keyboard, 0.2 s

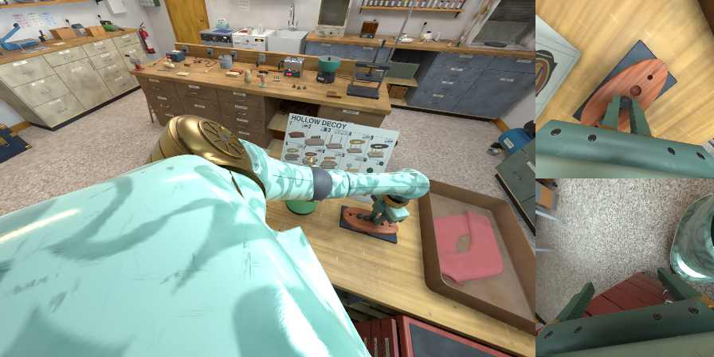R 105 750 -403, -25 89 -38, -25 31 92, 110. L 400 596 327, 0 100 1, 18 1 -98, 17. Base. Head 69 48. Camera 1484, 0 75 66, 100 0 0

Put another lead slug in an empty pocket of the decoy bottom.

L> z10
